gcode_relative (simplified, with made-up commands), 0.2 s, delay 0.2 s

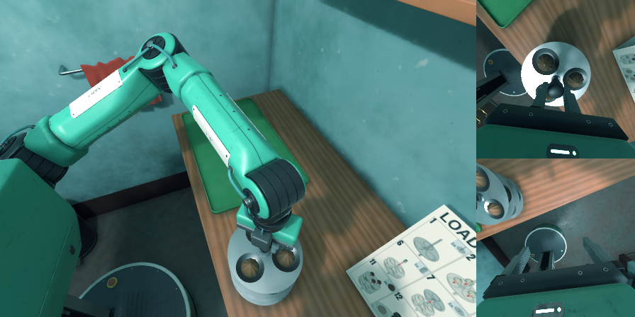R 451 -219 302, 0 0 -100, 0 -100 0, 110. L 588 -4 209, -1 1 -100, 82 -57 -1, 31. Base. Camera 517 -195 706, 7 66 -74, 99 -16 -4

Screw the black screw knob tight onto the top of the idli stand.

T2 G91 G1 X-0.1 Y-0.2 Z2.4 A-0.1 B0.0 C0.0 S25.1
